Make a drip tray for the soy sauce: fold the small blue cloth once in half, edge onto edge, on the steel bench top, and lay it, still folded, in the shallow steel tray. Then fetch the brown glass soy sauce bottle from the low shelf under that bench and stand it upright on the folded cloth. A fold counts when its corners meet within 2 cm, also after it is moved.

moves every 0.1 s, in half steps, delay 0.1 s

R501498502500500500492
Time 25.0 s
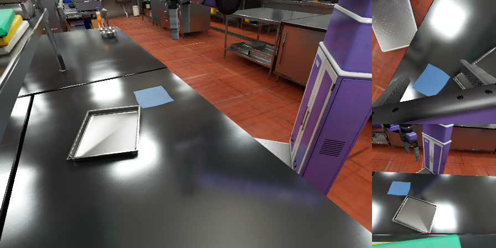C534 R493543459500600500468500405110e458496534

R488514513500492500500e495508517
R468538530500478500485e491506548
R455554541500468500500e486520562
R449556543500466500492e483542559
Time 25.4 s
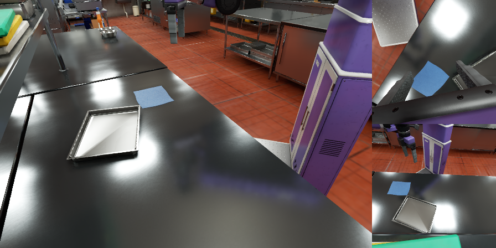C534 R487551464500600500482500402094e457498542

R451558543500466500500
R452558544500466500493
R452556544500466500500
R451556543501466502491
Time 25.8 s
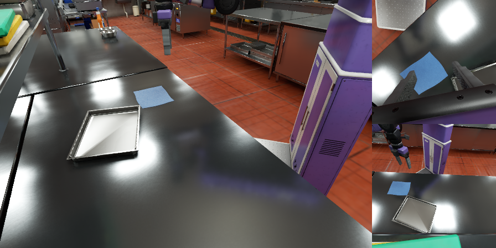C534 R477563472501600500504500400079e454507551

R449558543501466502500
R449560543500468500494
R453564542500470500500
R456566539501476502500
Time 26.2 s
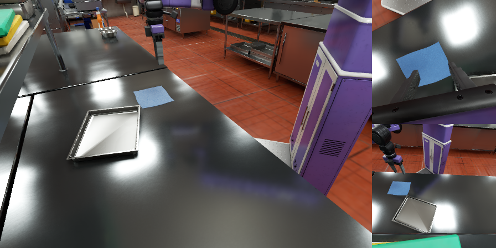C534 R466576481501600500529500404064e454519563

R461564535501482502500
R468560528498488501500
R474560522498494501500
R478560521501496502500
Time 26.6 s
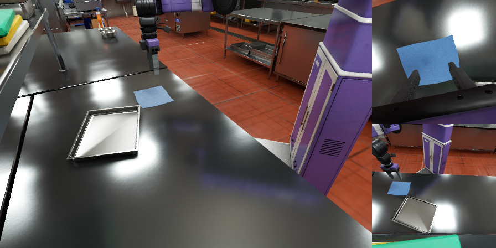C534 R458591488500600500541500409064e455528573

R484544516
R494518508
hold
hold
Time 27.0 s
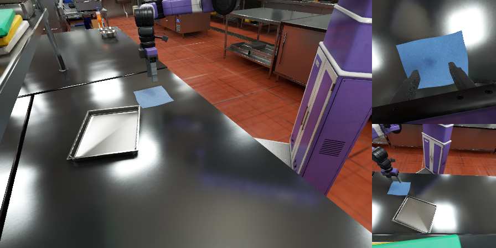C534 R455599491500600500542500409064e457533576

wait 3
R502494499
hold
hold
R501502502
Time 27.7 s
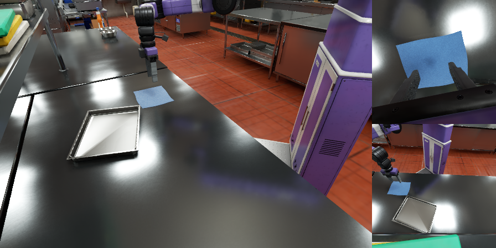C534 R455599491500600500542500409064e457533576

R495530498e502528495
R489558493500502500500e504544492
R487568494e504540492
R490564495
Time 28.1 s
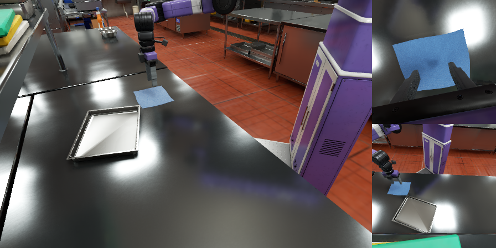C534 R454605490500600500541500409064e457538575

R495552498
R498538501
R500520500
hold
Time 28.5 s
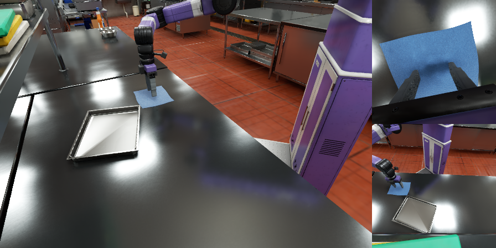C534 R452618489500600500541500409064e458544574

hold
hold
R501498502
R501504502
R503508501
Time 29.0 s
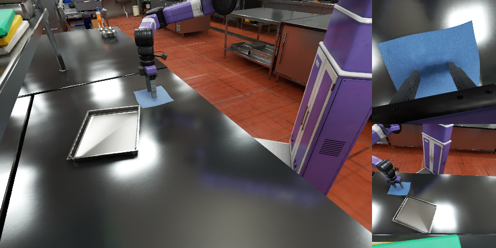C534 R452619489500600500541500409064e458544574

R502508499
R500506500
R500506500
R503508501
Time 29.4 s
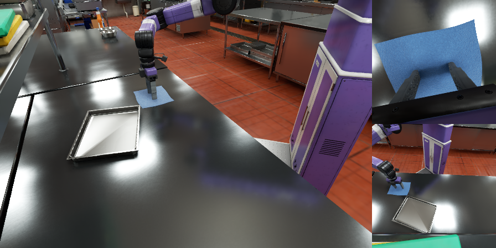C534 R452621489500600500541500409064e458545574

R503508501
R503498501
hold
R502498499
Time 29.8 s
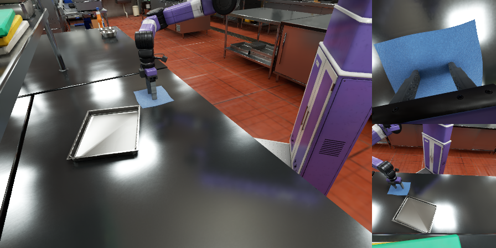C534 R452621489500600500541500409064e458545574

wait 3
R501500502
R501502502500500500494
R503502501
R503502501500500500490
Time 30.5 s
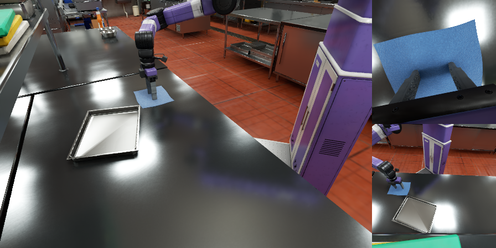C534 R452621489500600500541500409059e458545574

R505502502500500500491
R505502502500500500490
R505502502
R505502502500500500490
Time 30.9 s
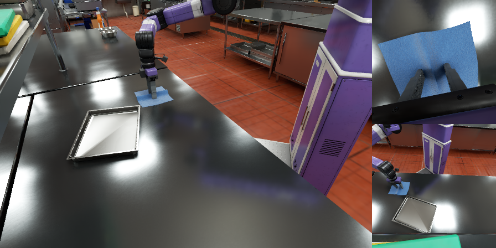C534 R452621489500600500541500409044e458546574

R505502502500500500490
R505502502500500500490
R505502502
R505502502502500499490
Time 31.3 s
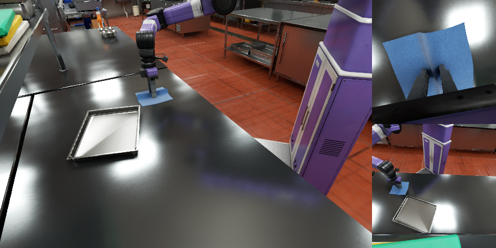C534 R453621490499600500541500409025e458546575

R505502502502500499490
R505502502500500500493
R506502504500500500493
R505502502500500500495
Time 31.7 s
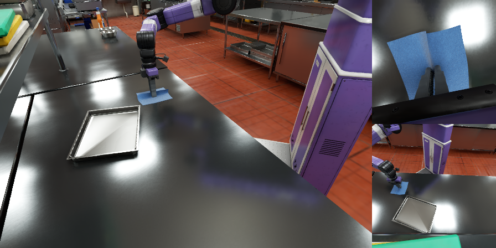C534 R454621490500600500541500409006e458546575

hold
hold
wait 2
R504476501
R506450498
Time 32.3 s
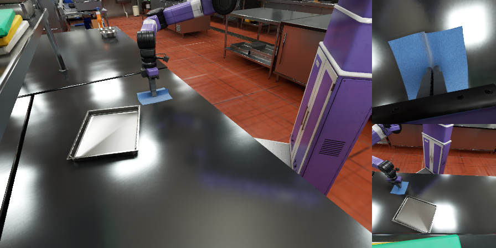C534 R454620490500600500541500409002e458545575

R504436494499500498500
R504434492497500499500
R505430490495500498500
R506434492492500496500e499478509
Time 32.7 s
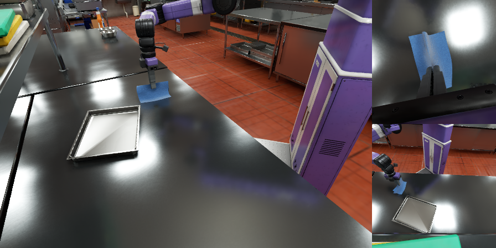C534 R455606488501600498541498409002e457537575

R497462510490500495500e509502531
R488496532487500494500
R484520544485500493500
R481530547487500494500
